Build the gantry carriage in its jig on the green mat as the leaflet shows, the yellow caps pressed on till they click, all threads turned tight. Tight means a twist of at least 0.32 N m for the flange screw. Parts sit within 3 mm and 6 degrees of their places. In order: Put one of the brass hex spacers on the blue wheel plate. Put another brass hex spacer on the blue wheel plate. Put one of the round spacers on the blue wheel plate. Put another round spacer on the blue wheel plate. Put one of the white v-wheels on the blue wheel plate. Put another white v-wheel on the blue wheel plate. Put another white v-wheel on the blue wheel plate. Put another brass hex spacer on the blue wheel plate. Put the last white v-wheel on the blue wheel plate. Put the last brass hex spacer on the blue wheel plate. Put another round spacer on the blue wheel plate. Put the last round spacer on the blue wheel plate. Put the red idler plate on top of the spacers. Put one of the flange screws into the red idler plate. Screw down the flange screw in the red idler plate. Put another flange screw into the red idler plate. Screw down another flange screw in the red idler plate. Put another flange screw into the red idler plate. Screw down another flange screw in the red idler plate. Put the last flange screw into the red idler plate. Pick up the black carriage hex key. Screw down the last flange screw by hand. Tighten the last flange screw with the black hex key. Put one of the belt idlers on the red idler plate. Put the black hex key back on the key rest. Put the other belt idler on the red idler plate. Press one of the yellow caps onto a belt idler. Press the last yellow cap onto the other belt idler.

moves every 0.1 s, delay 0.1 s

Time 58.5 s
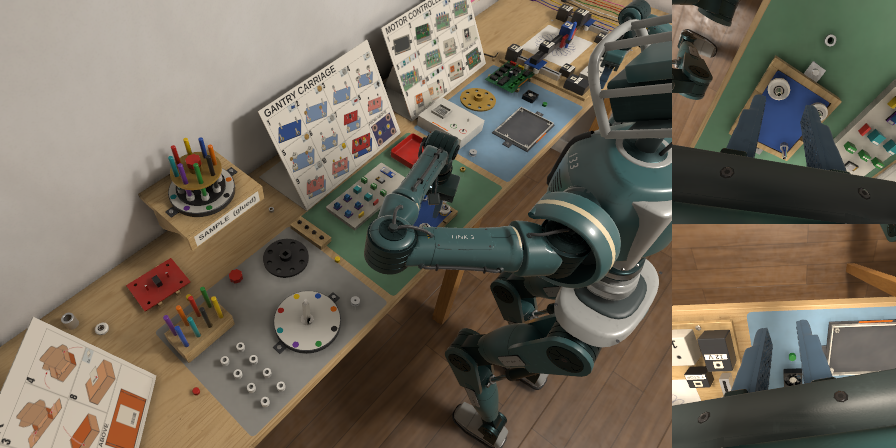C551 R695738575500600500447500415025e744701521 L557747458500600500407500537034e527688390

B496483519
B495480522
B494477525
B494474528
B494472531
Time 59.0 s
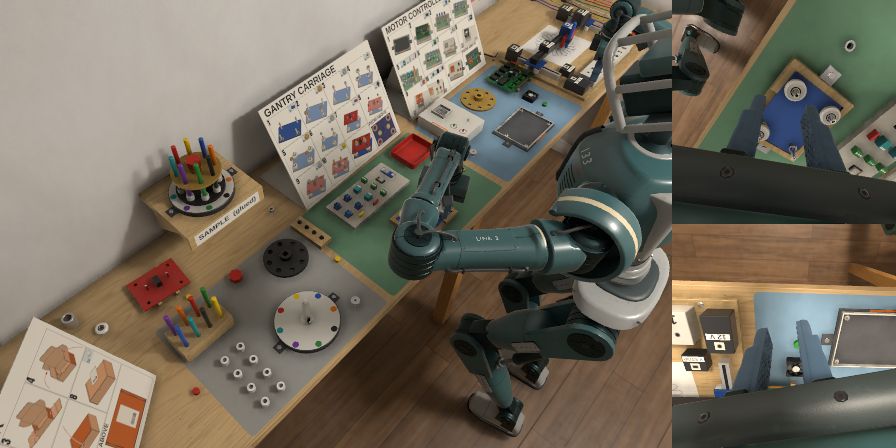C551 R692738585500600500455500411025e745701536 L564747456500600500404500529034e540688386

B494471533
B493469535
B493466537
B493464539
B493463541
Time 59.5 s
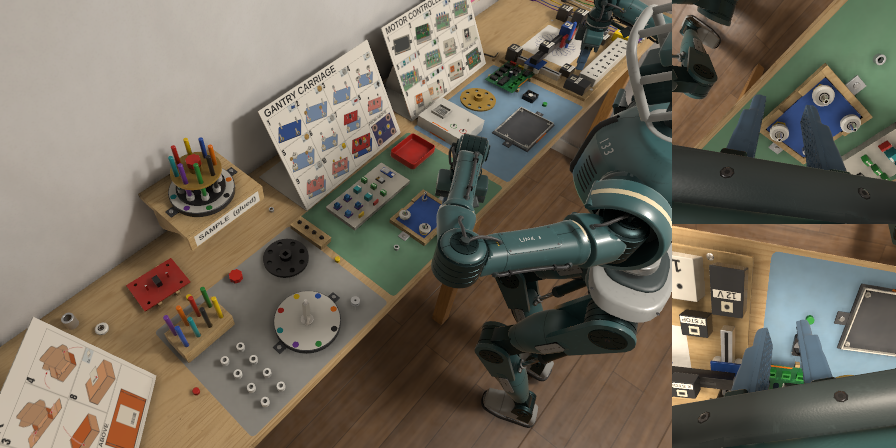C551 R685738600500600500467500405025e743701560 L575747455500600500401500515034e562688382

B492463542
B492462542
B492462543
B492462543
B492462542
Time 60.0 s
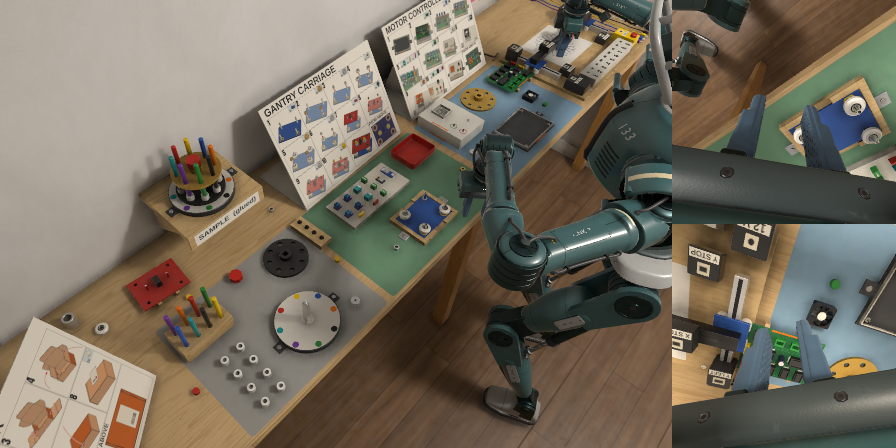C551 R672738617500600500483500401025e737701587 L588747456500600500400500499034e587688382

B492462542
B492463541
B493464540
B493465538
B493467537
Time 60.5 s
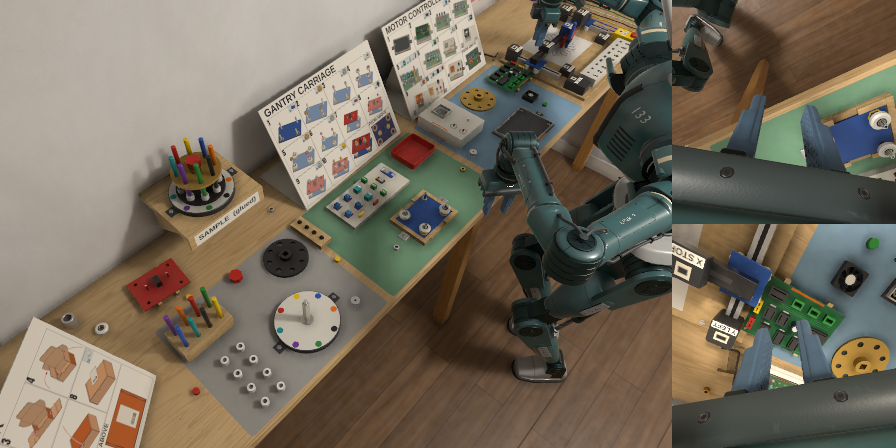C551 R658738631500600500499500400025e727701612 L601747459500600500401500483034e611688386

B493469535
B494471533
B494473530
B494475527
B495478524
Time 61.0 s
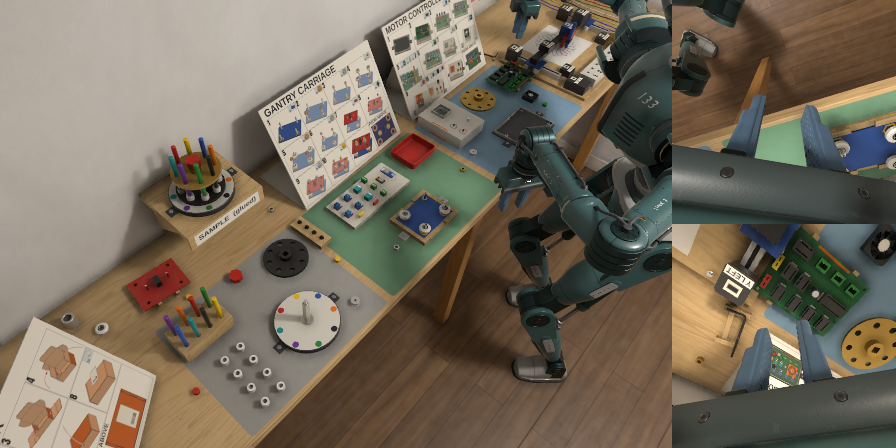C551 R646738640500600500511500401025e718701627 L609747462500600500404500472034e627688390

B496481521
B496484518
B497487514
B498491511
B499494507
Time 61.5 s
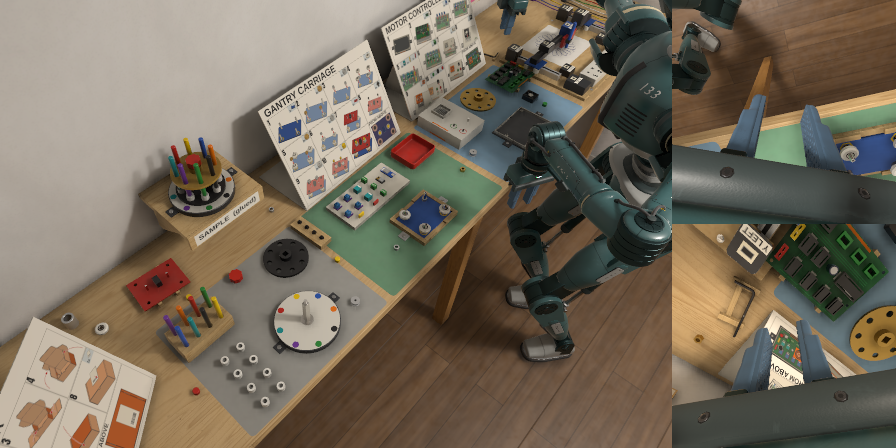C551 R638738646500600500519500402025e710701639 L615747466500600500407500464034e639688395

B499497504
hold
hold
hold
hold
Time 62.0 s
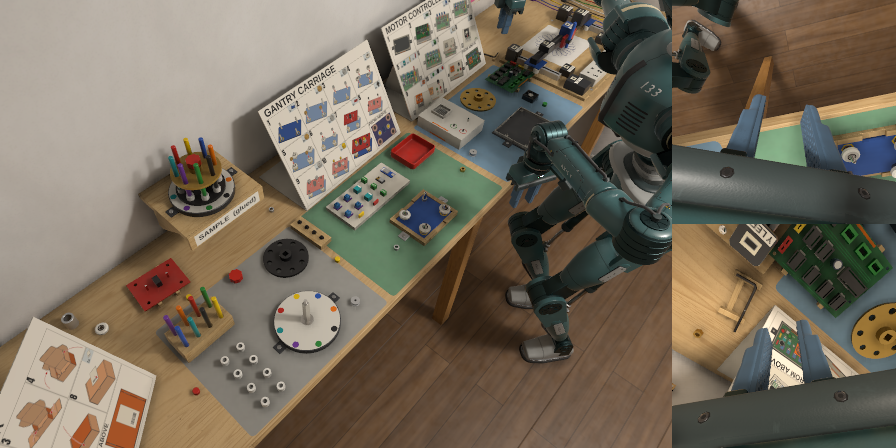C551 R637738646500600500520500402025e709701639 L616747466500600500407500463034e640688395

R500501502500500501500 L500500499500500500505
R498504510499501505500 L500499491
R495508521498503509500 L500498481
R492512532498504514500 L500497468500501500500
R490515541497505518500e511511495 L499496455
